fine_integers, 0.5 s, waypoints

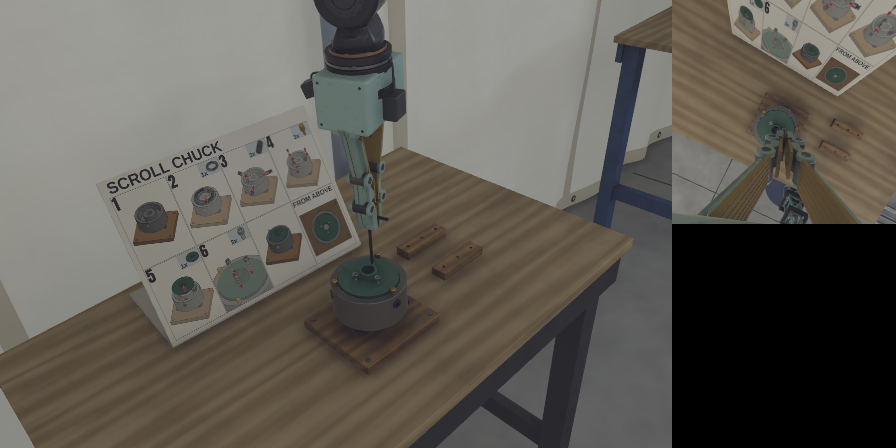R 382 -599 1075, 0 0 -100, -95 -33 0, 4. Camera 922 -4 1597, -52 -65 -56, -75 66 -8
38213,-59884,107483,25567,-18221,-62,352

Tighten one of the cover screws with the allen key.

38224,-59895,106843,25628,-18204,-34,0
